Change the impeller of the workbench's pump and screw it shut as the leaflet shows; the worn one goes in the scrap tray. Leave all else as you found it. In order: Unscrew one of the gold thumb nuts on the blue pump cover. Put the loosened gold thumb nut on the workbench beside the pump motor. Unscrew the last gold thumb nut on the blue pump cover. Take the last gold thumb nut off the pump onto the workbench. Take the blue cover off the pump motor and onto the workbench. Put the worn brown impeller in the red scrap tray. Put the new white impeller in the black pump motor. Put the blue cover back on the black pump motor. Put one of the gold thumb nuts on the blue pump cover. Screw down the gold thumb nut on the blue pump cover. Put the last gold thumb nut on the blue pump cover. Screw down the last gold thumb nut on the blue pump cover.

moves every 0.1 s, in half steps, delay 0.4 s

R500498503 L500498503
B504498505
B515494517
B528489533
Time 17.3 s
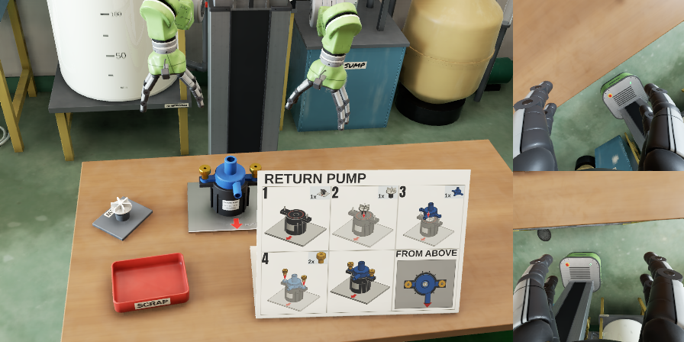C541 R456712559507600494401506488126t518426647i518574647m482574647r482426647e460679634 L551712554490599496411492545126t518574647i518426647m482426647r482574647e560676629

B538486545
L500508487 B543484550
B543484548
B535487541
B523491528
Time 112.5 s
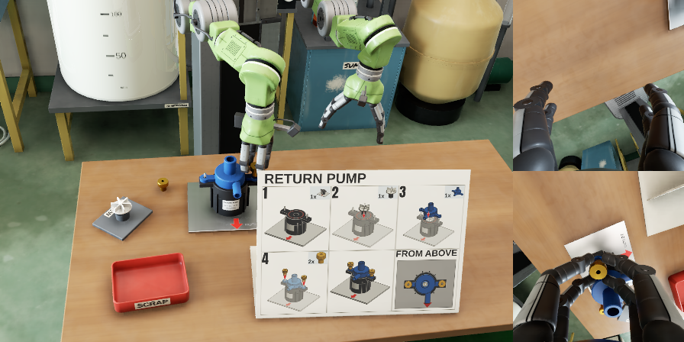C541 R511711498500600500476500403005t519489647i518511647m482511646r482489647e483657569 L572712539491599494404492526126t518574647i518426647m482426647r482574647e564674615

R500498503500474500500t500501499i500497498m500498499r500504498e502514496 Le500498497
R500498503500426500500t500504497i500492496m500494496r500509496
R500498503500392500500t500505497i500490496m500493496r500511496
R500498503500382500500t500506498i500490496m500493497r500510496
R500496503500380500500r500509497
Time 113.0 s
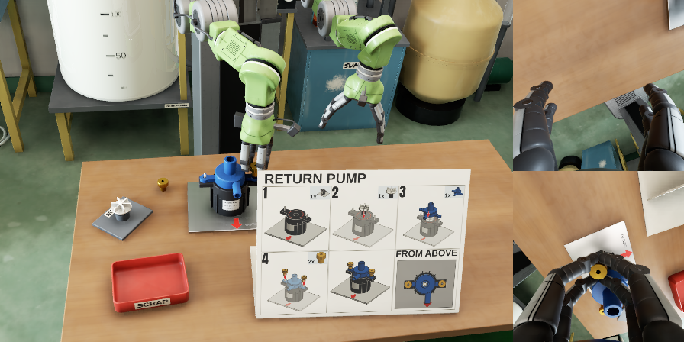C541 R511711498500600500483500402000t519494647i518508647m482507647r482490647e483658569 L572712539491599494404492526126t518574647i518426647m482426647r482574647e564674615

R500496503500380500500
R500496503500380500500
R500498503500380500500m500493497
R500498503500382500500
R500496503500380500500
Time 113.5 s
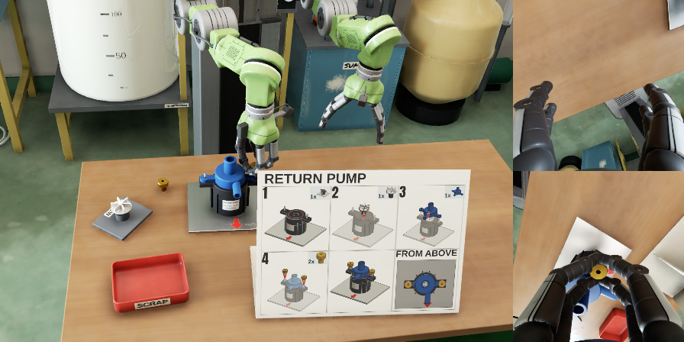C541 R511711498500600500578500437000t519497645i518504646m482506646r482494646e484664568 L572712539491599494404492526126t518574647i518426647m482426647r482574647e564674615

R501496502500380500500
R501496502500380500500r500509496e501506494
R500496503500382500500
R500498503500382500500e502500496
R500500503500380500500e503498497
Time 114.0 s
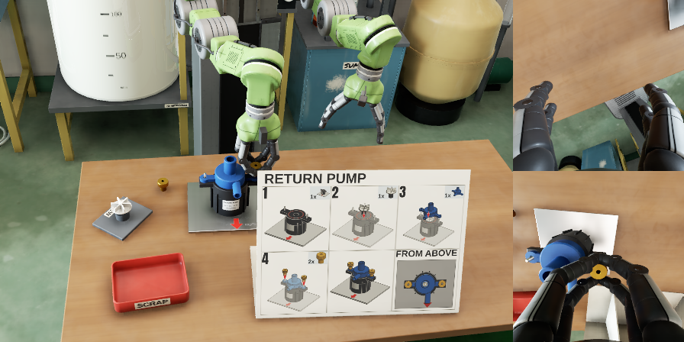C541 R511711498500600500595500532000t519497645i518504646m482506646r482494646e484668567 L572712539491599494404492526126t518574647i518426647m482426647r482574647e564674615

R500498503500380500500e502498499
R500498503500380500500e502500499
R500496503500380500500e502498499
R500496503499382498500
R500498503499380498500
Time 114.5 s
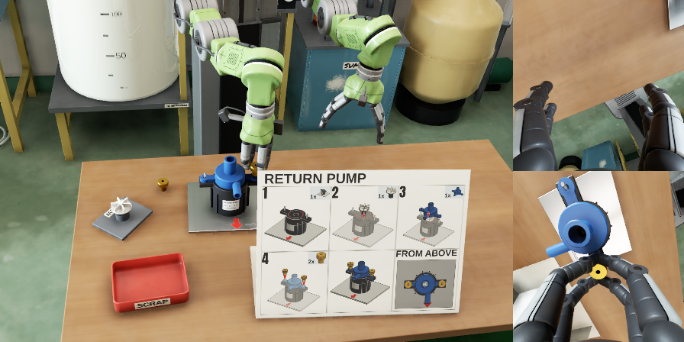C541 R511711498500600500513500599000t519497646i518504645m482506646r482494646e484669567 L572712539491599494404492526126t518574647i518426647m482426647r482574647e564674615

R500492503500408500500
R500480503500456500500
R500472503
R498470501t499503499i500495498m500494498r500508497
R500476503m500493497
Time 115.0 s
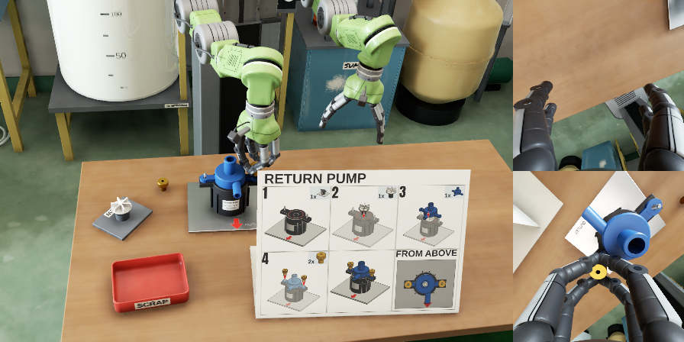C541 R511711498500600500418500557000t519497646i518504645m482506646r482494646e484671567 L572712539491599494404492526126t518574647i518426647m482426647r482574647e564674615

R500486503t499503498i500494497m500492497r500509496
Rt499504498i500493497
hold
hold
R509504518500506500500
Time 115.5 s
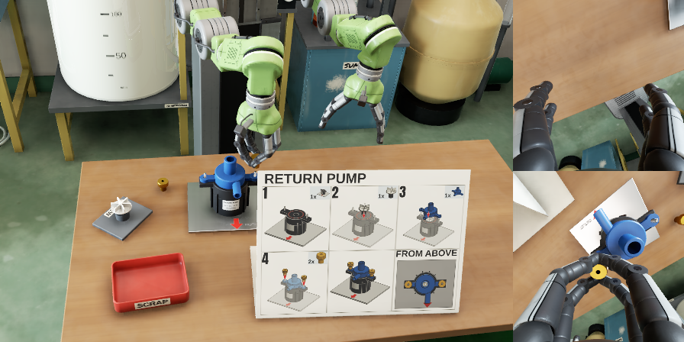C541 R511705498500600500412500548000t519497646i518504645m482506646r482494647e485667566 L572712539491599494404492526126t518574647i518426647m482426647r482574647e564674615

R522514537500518500500t500504498i500494497m500493497
R531528552500542500500
R538538560500566500500i500495498r500508497
R540548563500584500500t499503499
R539554561500592500500
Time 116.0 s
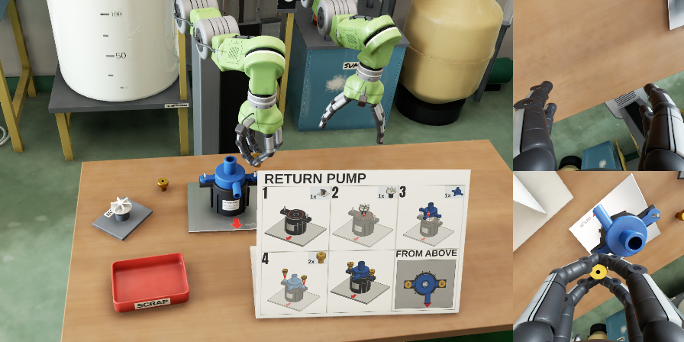C541 R514707501500600500415500553000t519497646i518503646m482506646r482494647e485669569 L572712539491599494404492526126t518574647i518426647m482426647r482574647e564674615

R538560560500594500500
R535564556502586499500
R529564549502562499500
R522558537500538500500e499512524 Le500502497
R512548521500518500500
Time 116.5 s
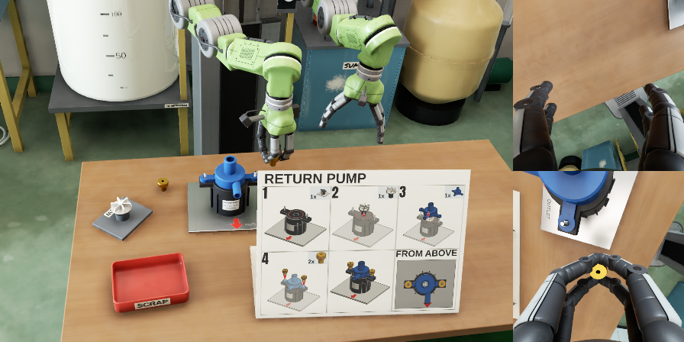C541 R524720517500600499475501597000t519497646i518504646m482506646r482494647e486675582 L572712539491599494404492526126t518574647i518426647m482426647r482574647e564674615

R503536510
R500526503
R498516501
hold
hold
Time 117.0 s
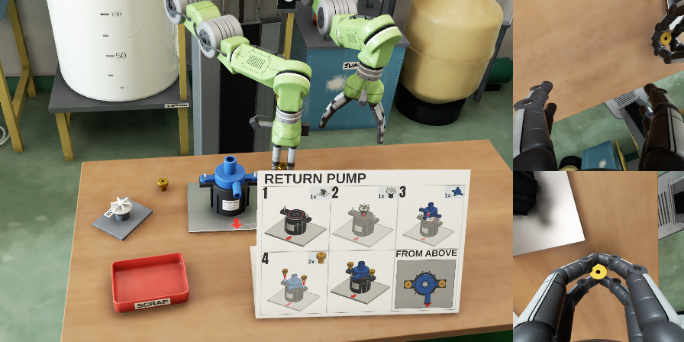C541 R529735525499600500508500600000t519497646i518504646m482506646r482494647e485679588 L572712539491599494404492526126t518574647i518426647m482426647r482574647e564674615

R500500503
hold
Rm500494498r500507497
R498504501t500492501i500506501m500504500r500496500
R498508501t500472503i500527503m500524502r500475502
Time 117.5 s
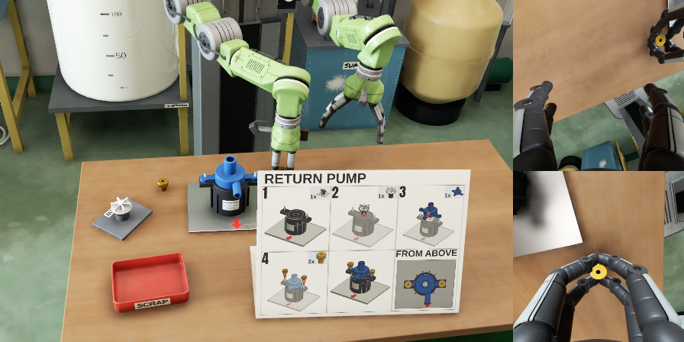C541 R529737524500600500508500600000t519497646i518504646m482506646r482494647e485680588 L572712539491599494404492526126t518574647i518426647m482426647r482574647e564674615

R500510503t500462501i500541501m500537500r500462500
Rt500465499i500538500m500535500r500463499
R498478501t500481498i500522498r500478498
R497450500500502500500
R493422495500514500500
R486406488500530500500m500501500
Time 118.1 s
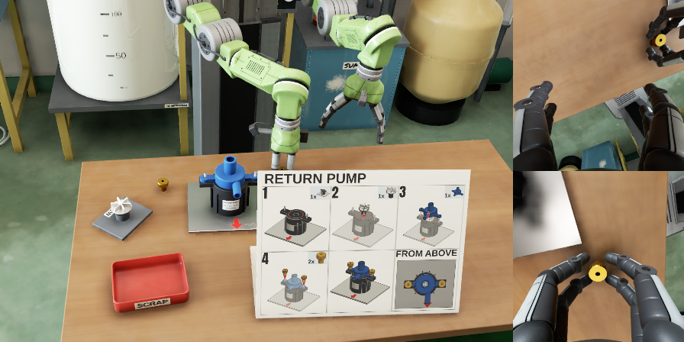C541 R530739525500600500508500600048t519467648i518531648m482531648r482469648e485681588 L572712539491599494404492526126t518574647i518426647m482426647r482574647e564674615

R474400477500552500500
R462404466501572502500e501454466
R452410454503586500500e499460457 Le500504497
R445418444502592499500
R438428439500594500500e491450451
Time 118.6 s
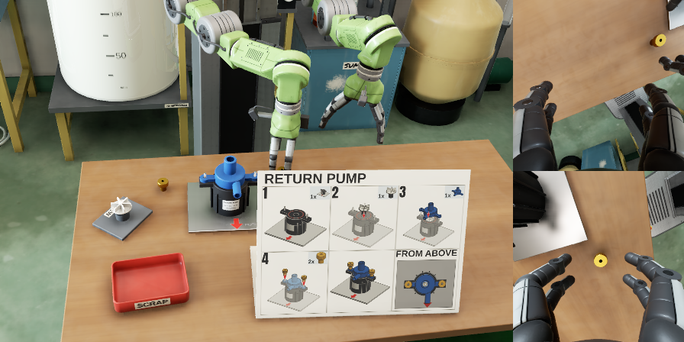C541 R528724523500600499519501598075t519454647i518546647m482546647r482454647e485673587 L572712539491599494404492526126t518574647i518426647m482426647r482574647e564674615

R432440437501590502500
R429458434501578502500e485466446
R432478434498564501500
R443502445498538501500
R459516461498516501500
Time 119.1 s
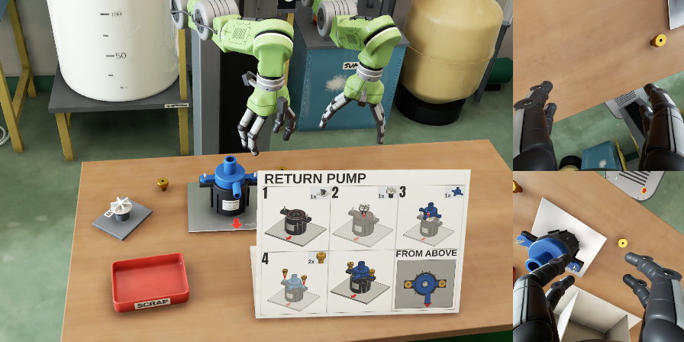C541 R513700508500600500587499550075t519454647i518546647m482546647r482454647e483658574 L572712539491599494404492526126t518574647i518426647m482426647r482574647e564674615

R475520479
R487516490497500500500
R493508498497500500500
hold
hold
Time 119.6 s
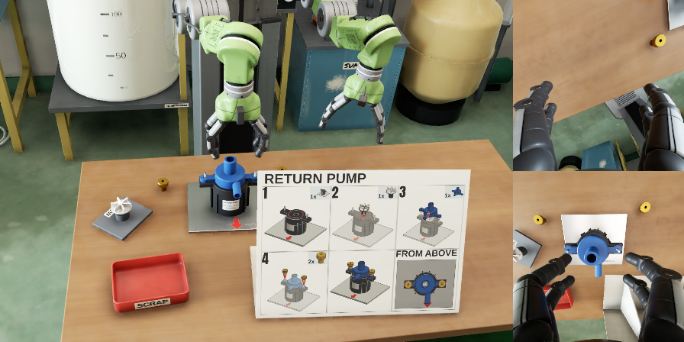C541 R498698494500600501599500511075t519454647i518546647m482546647r482454647e479656565 L572712539491599494404492526126t518574647i518426647m482426647r482574647e564675615

hold
R500514516
R497530525
R498544522
R499554511
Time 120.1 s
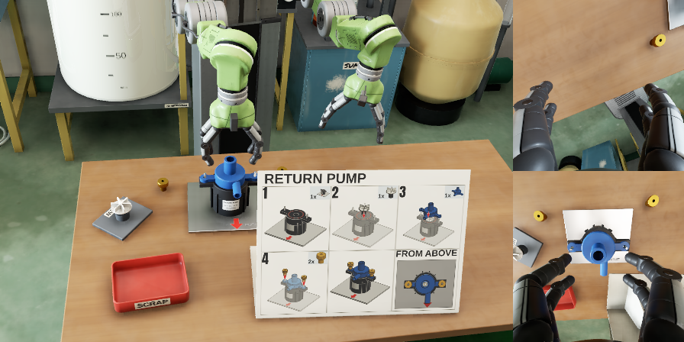C541 R497700492500600500599500511075t519454647i518546647m482546647r482454647e478657565 L572712539491599494404492526126t518574647i518426647m482426647r482574647e564675615

R499552506
R500542503
R500528503
R500518503
R500506503
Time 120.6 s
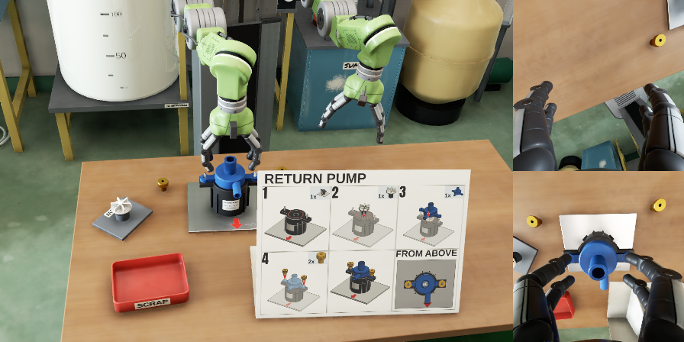C541 R497709496500600500599500511075t519454647i518546647m482546647r482454647e477664569 L572712539491599494404492526126t518574647i518426647m482426647r482574647e564674615

hold
hold
hold
Rt500505500i500495500m500495500r500505500
hold
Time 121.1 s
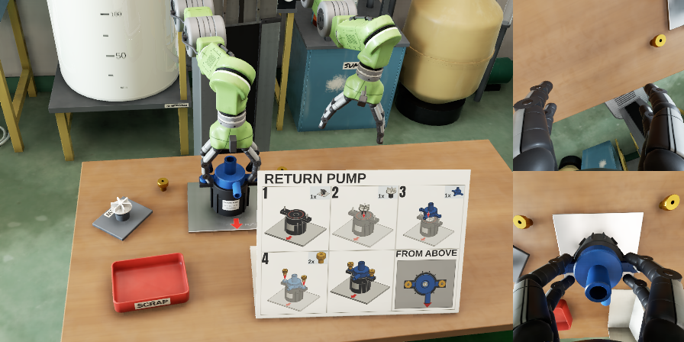C541 R497716496500600500599500511075t519454647i518546647m482546647r482454647e477669569 L572712539491599494404492526126t518574647i518426647m482426647r482574647e564675615

Ri500495500r500505500
Rt500505500i500495500m500495500r500505500
Rt500505500i500495500m500495500r500505500
Rt500505500i500495500m500495500r500505500
Rt500505500i500495500m500495500r500505500
Rt499500500i500495500m500499500r500501500
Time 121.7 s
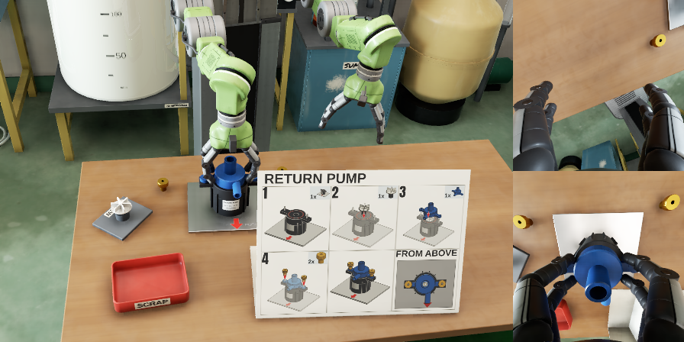C541 R497716496500600500599500511065t519460647i518541647m482541647r482459647e477669569 L572712539491599494404492526126t518574647i518426647m482426647r482574647e564675615

R500494503t500502500i500496500m500496500r500504500
R500486503t500507498i500490498m500489498r500510498
R500476503t500513498i500484497m500483497r500517497
R500468503t500513497i500483496m500482496r500518496
R500466503
R500468503i500483497r500517497
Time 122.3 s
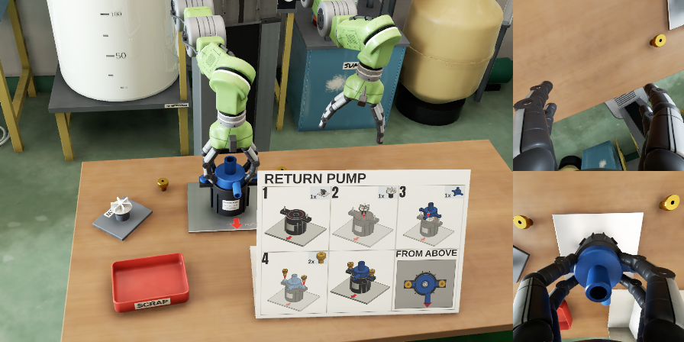C541 R497716496500600500599500511057t519463647i518536647m482537647r482463647e477668569 L572712539491599494404492526126t518574647i518426647m482426647r482574647e564675615

R501478502
hold
hold
hold
R517482505500502500500
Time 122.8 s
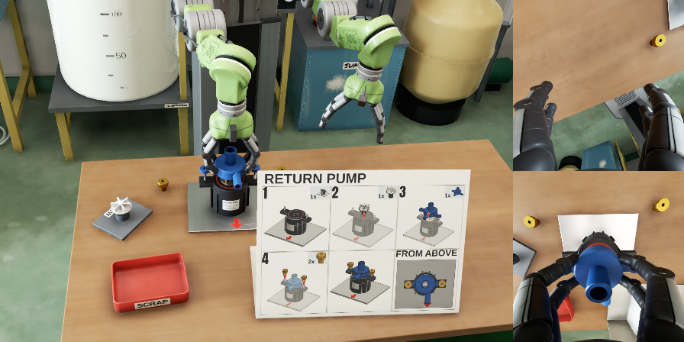C541 R497709496500600500599500511054t519465646i518535646m482536646r482464646e477664569 L572712539491599494404492526126t518574647i518426647m482426647r482574647e564675615

R535466505500504500500
R562462507500510500500
R585468506500516500500
R599482508500522500500
R603500510500526500500e552496484 Le500498497
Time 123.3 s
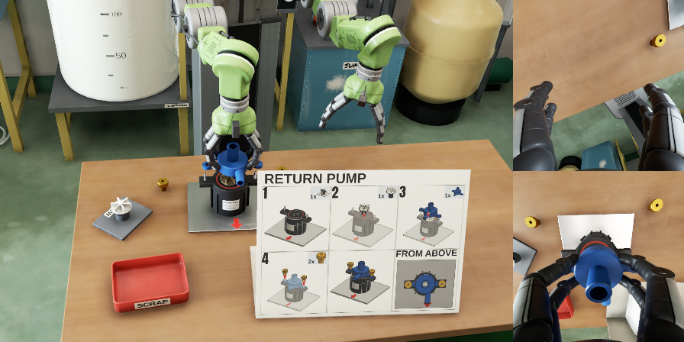C541 R499705496500600500599500510054t519465646i518535646m482536646r482464646e478662569 L572712539491599494404492526126t518574647i518426647m482426647r482574647e564675615

R600520510497528500500
R597534509499528498500
R589548508499528498500
R580564507499528498500
R566578506499526498500
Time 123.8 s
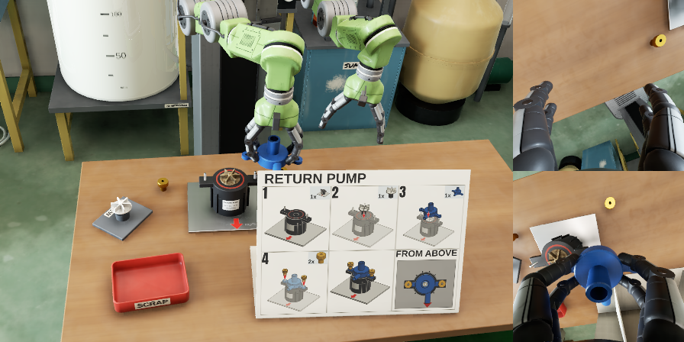C541 R526703498499600501599501489054t519465646i518535646m482536646r482464646e491656565 L572712539491599494404492526126t518574647i518426647m482426647r482574647e564674615

R553586506497522497500
R537588504496514498500
R520584502497508500500
R507566502
R500548503
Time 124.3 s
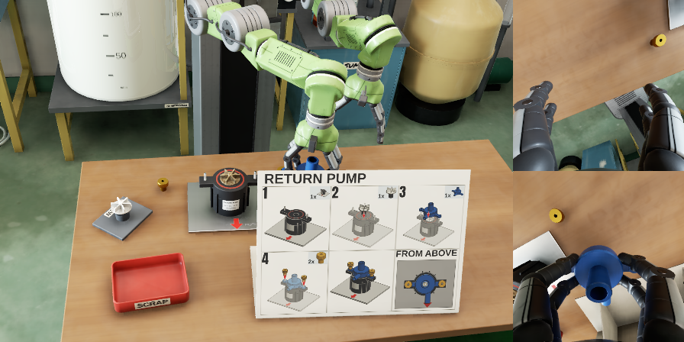C541 R545719499499600501594501467054t519465646i518535646m482536646r482464646e501658562 L572712539491599494404492526126t518574647i518426647m482426647r482574647e564674615

R497530503
R496520501
hold
R498500501499500498500
hold
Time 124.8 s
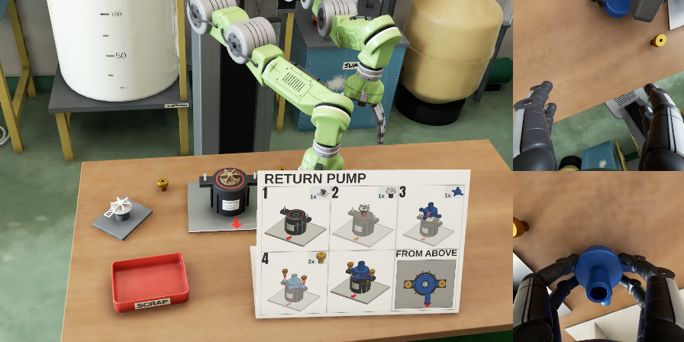C541 R549737499499600501592501462054t519465646i518535646m482536646r482464646e505666561 L572712539491599494404492526126t518574647i518426647m482426647r482574647e564674615

hold
hold
hold
R495498504
hold
hold
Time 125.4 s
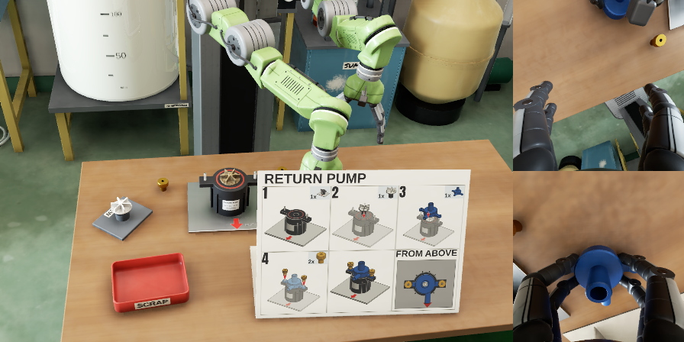C541 R549739499500600500592500462054t519465646i518535646m482536646r482464646e504667562 L572712539491599494404492526126t518574647i518426647m482426647r482574647e564674615

hold
Rt500505499i500491499m500491499r500508499
Rt500499500i500499500m500499500r500501500
Ri500501500m500501500r500499500
Rt500499500i500502500m500502500r500499500
Rt500499500i500502500m500502500r500498500
Rt500498500i500503500m500503500r500498500
Rt500494500i500505500m500505500r500495500
Rt499495500i500504500m500504500r500496500
Rt499497500m500502500r500498500
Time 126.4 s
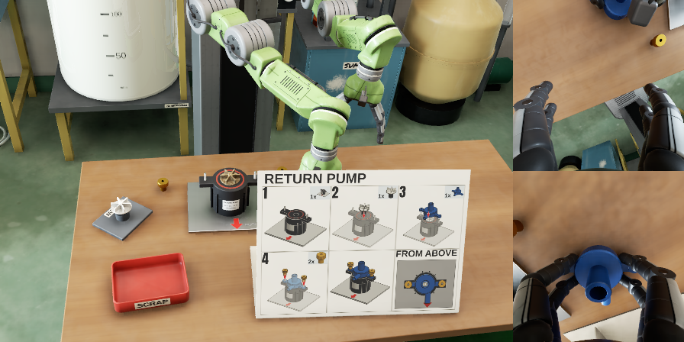C541 R549739499500600500592500462059t519463646i518538646m482539647r482462646e504668562 L572712539491599494404492526126t518574647i518426647m482426647r482574647e564674615

hold
R498490501
R498474501
R497448503e499486498
R494426502e497480500
R477418500496520495500
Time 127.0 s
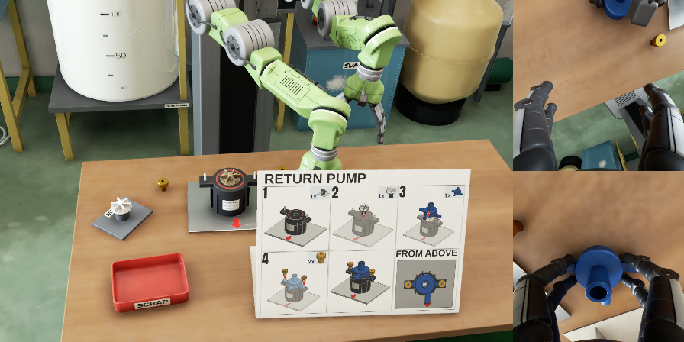C541 R549738499500600500592500462068t518458646i518542646m482542647r482458646e504667562 L572712539491599494404492526126t518574647i518426647m482426647r482574647e564674615

R448426499490556490500
R429444498486582483500
R429456498485594478500
R435466499487596474500
R441472496491594469500
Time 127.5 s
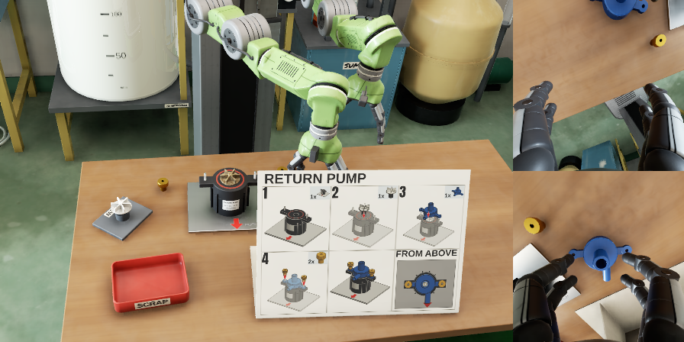C541 R544721498503600495584495446068t518458646i518542646m482542647r482458646e499665566 L572712539490599494404492526126t518574647i518426647m482426647r482574647e564674615

R443476497492592465500
R443478497496590463500
R442478498497588458500
R439478498499588454500
R432478498502584452500
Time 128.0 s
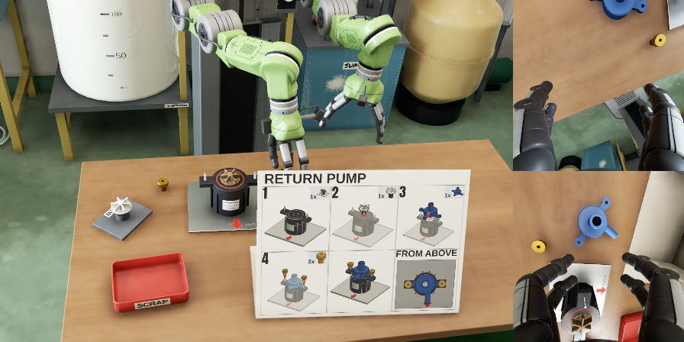C541 R527712497517595475508473404068t518458646i518542646m482542647r482458646e483670580 L572712539490599494404492526126t518574647i518426647m482426647r482574647e564674615

R425478496504582451500
R427482495503566456500
R437486494502538473500
R451492496501516489500
R466496499
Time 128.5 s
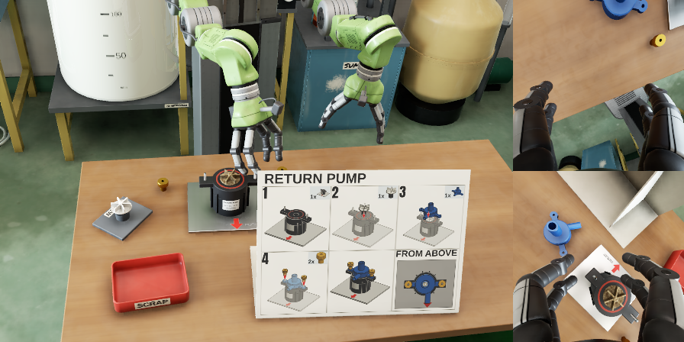C541 R510706495529585457428489431068t518458646i518542646m482542647r482458646e471674593 L572712539490599494404492526126t518574647i518426647m482426647r482574647e564674615

R482500499500500500500
hold
R500498503
hold
hold
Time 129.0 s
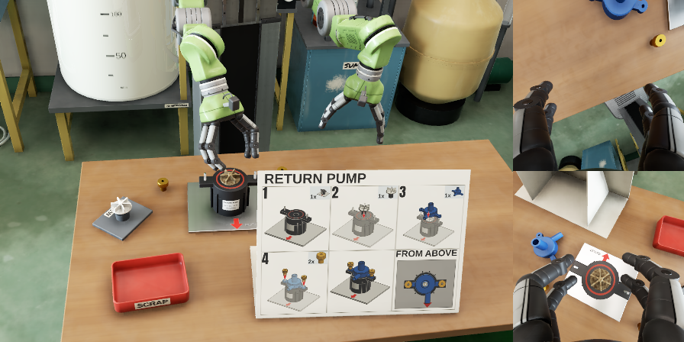C541 R498704493532582452416500445068t518458646i518542646m482542647r482458646e468677596 L572712539491599494404492526126t518574647i518426647m482426647r482574647e564674615

hold
hold
hold
R501498502
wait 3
R498510504497522500500t500505500i500495500m500495500r500505500
R498522504494544499500
R498526504492554499500t500505500i500495500m500495500r500505500
R498524504489552496500i500496500m500496500r500504500
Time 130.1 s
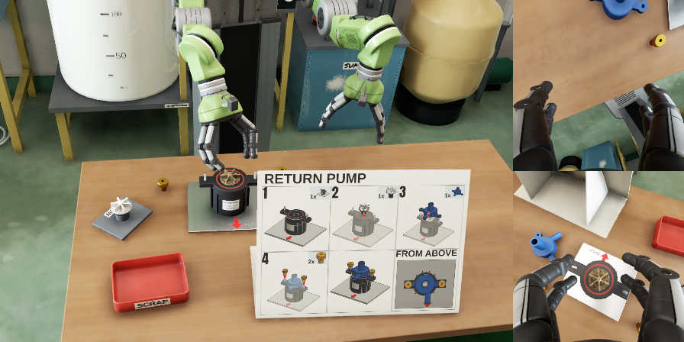C541 R499704493531582452416500445068t518458646i518542646m482542647r482458646e468676596 L572712539491599494404492526126t518574647i518426647m482426647r482574647e564674615

R498528504489540496500t500506499i500491499m500491499r500509499
R500530503493524498500t500502500i500497500m500497500r500503500
R498526501t500499500i500501500m500501500r500499500
R498518501
R500508503
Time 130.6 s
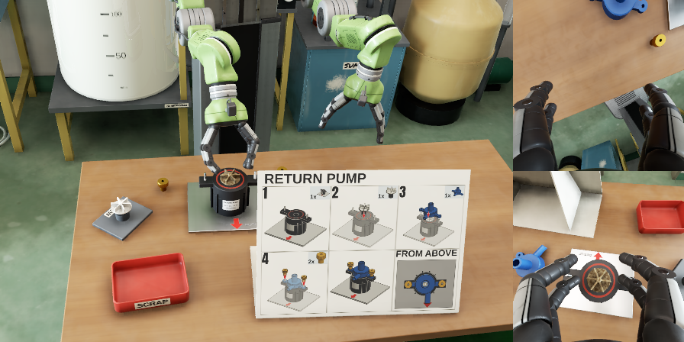C541 R497710493512578439402500482056t518464646i518536646m482536647r482464646e469681604 L572712539491599494404492526126t518574647i518426647m482426647r482574647e564674615

hold
hold
hold
Rt500502500i500498500m500498500r500502500
R498500501500502500500t500505500i500495500m500495500r500505500
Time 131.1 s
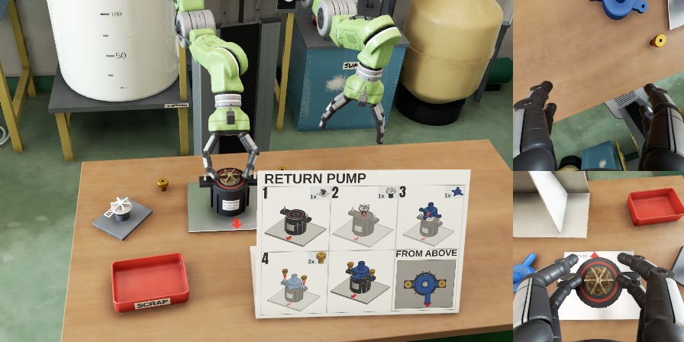C541 R497715493507577436401500489055t518464646i518535646m482535646r482465646e469683605 L572712539491599494404492526126t518574647i518426647m482426647r482574647e564674615

hold
Rt500504500i500495500m500495500r500505500
Rt500504500i500496500m500495500r500504500
Rt500502500
Rt500504500i500493499m500493499r500507499
Rt500504500m500493499r500507499
